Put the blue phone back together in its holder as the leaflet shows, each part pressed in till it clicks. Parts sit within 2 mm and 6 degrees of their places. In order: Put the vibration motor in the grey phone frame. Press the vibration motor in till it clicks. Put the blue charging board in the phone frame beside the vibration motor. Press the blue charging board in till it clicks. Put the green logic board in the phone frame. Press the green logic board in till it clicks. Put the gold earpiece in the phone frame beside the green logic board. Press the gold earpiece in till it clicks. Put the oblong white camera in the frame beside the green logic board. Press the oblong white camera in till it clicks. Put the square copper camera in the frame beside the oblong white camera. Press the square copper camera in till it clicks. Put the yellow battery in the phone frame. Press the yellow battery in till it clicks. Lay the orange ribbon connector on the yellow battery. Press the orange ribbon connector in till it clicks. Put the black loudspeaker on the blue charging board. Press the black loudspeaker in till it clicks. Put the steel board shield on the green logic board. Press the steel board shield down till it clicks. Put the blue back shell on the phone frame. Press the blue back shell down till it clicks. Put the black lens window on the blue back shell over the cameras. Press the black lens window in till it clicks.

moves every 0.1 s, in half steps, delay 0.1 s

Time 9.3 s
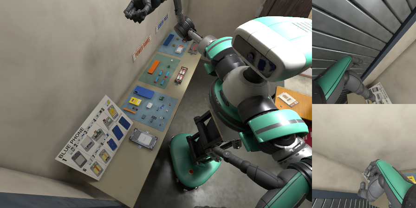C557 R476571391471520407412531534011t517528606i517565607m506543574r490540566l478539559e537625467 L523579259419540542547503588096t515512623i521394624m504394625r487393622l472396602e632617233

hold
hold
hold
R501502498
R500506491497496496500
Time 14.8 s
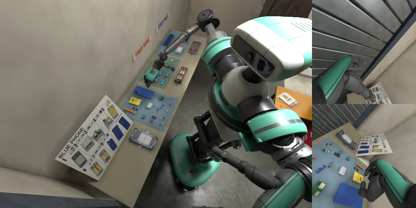C557 R485709427474597502448488416008t517530606i518564607m506543573r490540565l479539559e572622479 L523579259419541542547503588096t515512623i521394624m504394625r487393622l472396602e632617233

R565518432501488507500t500501500i500498500r500499500l500501500
R568528432498488499500t500499501i500500501r500500501l500500501
R563538431496486491500
R559548436495486484500
R553558442495488479500
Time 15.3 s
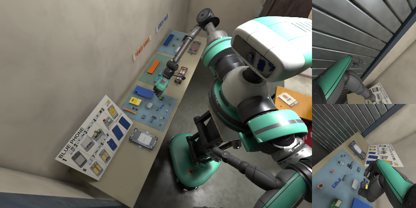C557 R501716409474597498458487410008t517530606i518563608m506543574r490540566l478539560e571621479 L523579259419541542547503588096t515512623i521394624m504394625r487393622l472396602e632617233

R544570451494490477500
R537576459494490477500
R527574469497492480500
R517566480499496484500
R510550489499498488500
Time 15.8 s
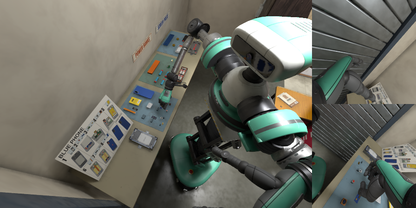C557 R512735397494600493463491407008t517530606i518563608m506543574r490540566l478539560e559633477 L523579259419541542547503588096t515512623i521394624m504394625r487393622l472396602e632617233

R507532495
R503516499
R500504500500500500500
R499500502
hold
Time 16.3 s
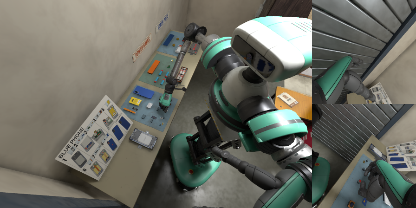C557 R513741396498600492463492407008t517530606i518563608m506543574r490540566l478539560e555639475 L523579259419541542547503588096t515512623i521394624m504394625r487393622l472396602e632617233

hold
R500506500500498500500
R497514501
R497520501500498500500
R498522499500498500500
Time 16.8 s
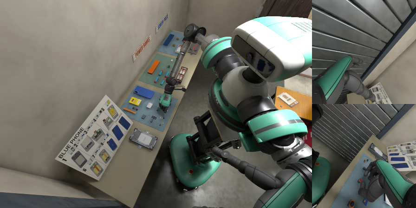C557 R513743396498600492464492407008t517530606i518563608m506543574r490540566l478539560e555640474 L523579259419541542547503588096t515512623i521394624m504394625r487393622l472396602e632617233

R500518500
R500514500
R500508500
hold
hold
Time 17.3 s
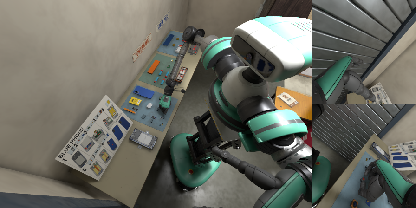C557 R513747396498600492465492407008t517530606i518563608m506543574r490540566l478539560e553642473 L523579259419541542547503588096t515512623i521394624m504394625r487393622l472396602e632617233

Rt500503500i500497500
Rt500505500i500495500
Ri500495500
Ri501494500
Rt500502500i501494500
Ri500497500
Rt500499499i500498498r500500499l501500499
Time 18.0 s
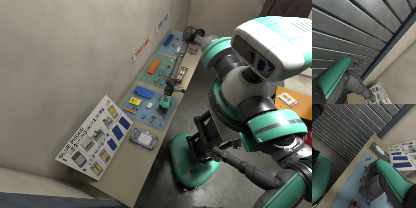C557 R513747396498600492465492407001t517534607i518557609m506543574r490540566l478539560e553642473 L523579259419541542547503588096t515512623i521394624m504394625r487393622l472396602e632617233

Rt501502498i501496497m500500497r500500497l501500497
hold
Rt501505498i501496498m500500497r500500497
Rm500500497r500500497l500500497
Rm500500497
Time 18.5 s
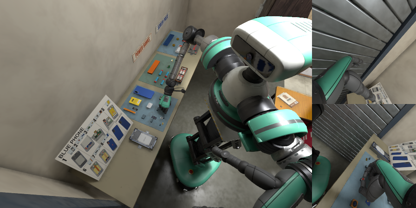C557 R513747396498600492465492407001t518534606i519556608m506543571r490540563l479539557e553642473 L523579259419541542547503588096t515512623i521394624m504394625r487393622l472396602e632617233

Rt500504498m500500497r500500497
Rm500500497r500500497l501501498
hold
Rm500500497r500501498l500501498
hold
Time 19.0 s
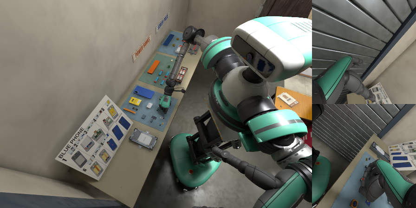C557 R513747396498600492465492407001t518534607i519556608m506543566r490540558l479540553e553642473 L523579259419541542547503588096t515512623i521394624m504394625r487393622l472396602e632617233

hold
R500492500m500501499r499501499l500501500
R501484498
R497478489500500504500
R493478478500500509500
R489478465501500512500
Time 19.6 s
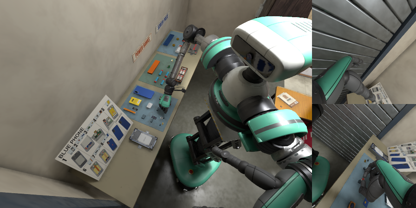C557 R512744395496600492465491407002t518534607i519556608m506544564r490541558l478541552e554641474 L523579259419541542547503588096t515512623i521394624m504394625r487393622l472396602e632617233

R483480455500502513500
R479480446496502516500
R473482431492502520500
R466482414491504522500
R461486407488504519500
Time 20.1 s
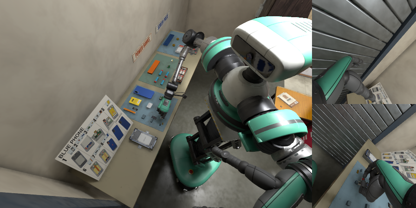C557 R506739380481598489466483408002t518534607i519556608m506544564r490541558l478541552e553648472 L523579259419541542547503588096t515512623i521394624m504394625r487393622l472396602e632617233

R459490406487504516500
R459496406488502510500
R459498406491502504500
R457500405496500495500
R457502405499500488500
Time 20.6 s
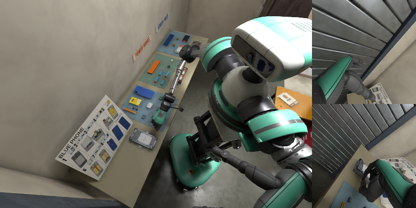C557 R495737354472594481465471411002t518534607i519556608m506544564r490541558l478541552e549667460 L523579259419541542547503588096t515512623i521394624m504394625r487393622l472396602e632617233

R455504404506502480500
R459510411511502474500
R466512428515500476500
R474512446513500480500
R485508468510500485500t501505497i500496499r500501500
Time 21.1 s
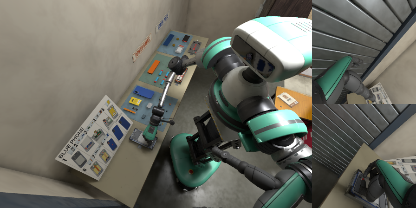C557 R485740332491599489460486409002t518534607i519556608m506544564r490541558l478541552e530673437 L523579259419541542547503588096t515512623i521394624m504394625r487393622l472396602e632617233

R493506483507500490500
hold
hold
hold
hold
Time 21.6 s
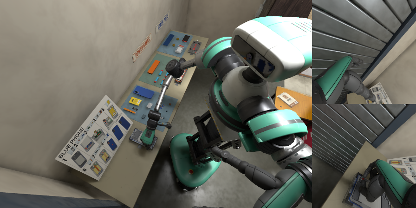C557 R484741329497600493459492409001t518534606i518557609m506544564r490542558l478541552e525672430 L523579259419541542547503588096t515512623i521394624m504394625r487393622l472396602e632617233

hold
R498504499
R496510500
R496512500
R498512499
hold
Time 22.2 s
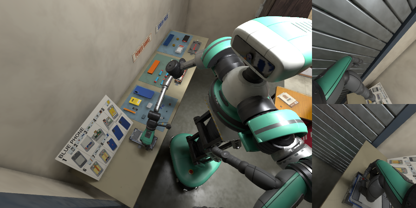C557 R483743329497600493459492409001t518534606i518557609m506544564r490542558l478541552e526673429 L523579259419541542547503588096t515512623i521394624m504394625r487393622l472396602e632617233

hold
Rt500503499i501495497
hold
hold
Rt500502499i500498499
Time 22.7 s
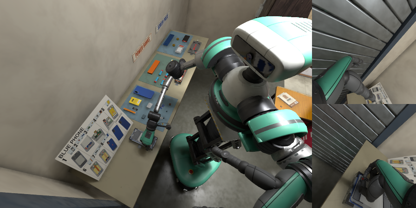C557 R483743328497600493459492409001t518534606i518557609m506544564r490542558l478541552e526673429 L523579259419541542547503588096t515512623i521394624m504394625r487393622l472396602e632617233

Rt500500499i500500501
Rt500499499i500501500
Rt500498500i500502500
Rt500497501i499503500
Rt500494501i499508499m500499503r500500502l500500502
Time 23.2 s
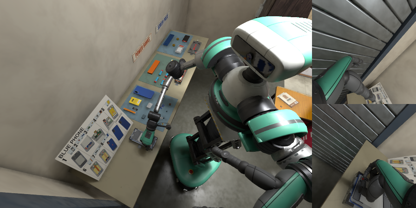C557 R483743329497600493459492409003t518533605i518557609m506544564r490542558l478541552e526673429 L523579259419541542547503588096t515512623i521394624m504394625r487393622l472396602e632617233

Rt499489500i499512499m500500506r500500503
Rt498486501i498515499m500500506r500500504l501497504
Rt496484507i497517503m500500506r500500503l500499503
Rt497486511i498515508m500500505l500500503
Rt497492508r500500502l500500502
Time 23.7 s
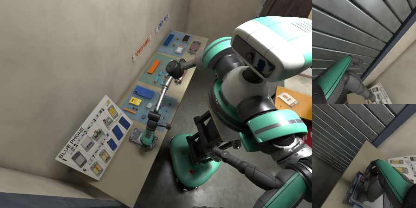C557 R483744329497600493459492409027t516518608i516575609m506544571r490542562l478539556e526673429 L523579259419541542547503588096t515512623i521394624m504394625r487393622l472396602e632617233

R500506504502502501500t497492506r500500502
Rt496490504
R501514507t497488504r500499501l501500501
Rt497487503r500499501
R500514509t498487502
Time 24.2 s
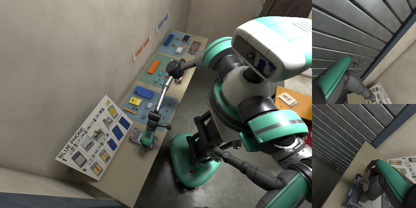C557 R484741327496600493459492409034t514515616i515584616m506544574r490542564l478539558e525673428 L523579259419540542547503588096t515512623i521394624m504394625r487393622l472396602e632617233

R500510509t499486501r500499501l500500501
R499502511
R501494512t500487499r500499501
R502486510
R504484509t499497498
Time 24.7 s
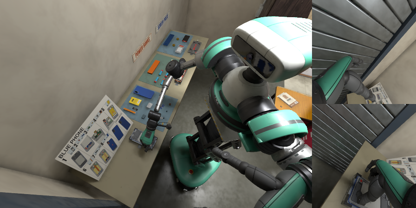C557 R484740329497600494459493409046t515504617i515584616m506544574r490540566l478539560e526673430 L523579259419541542547503588096t515512623i521394624m504394625r487393622l472396602e632617233

R508488511501498498500t500505499
R509496514506500497500t501508499
R507498513509500496500t501508499
R506500510511500497500t501504500
R504500509511500497500
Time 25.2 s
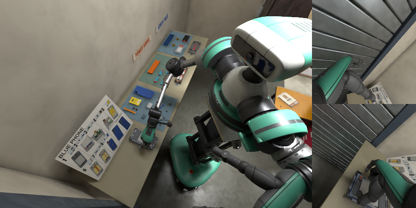C557 R485738332498600497459497409042t515508615i515584616m506544574r490540566l478539560e525671432 L523579259419541542547503588096t515512623i521394624m504394625r487393622l472396602e632617233

R505500507512500495500
R506498510512500495500
R506498510509502496500
R506500510506502497500
R504504509505500498500
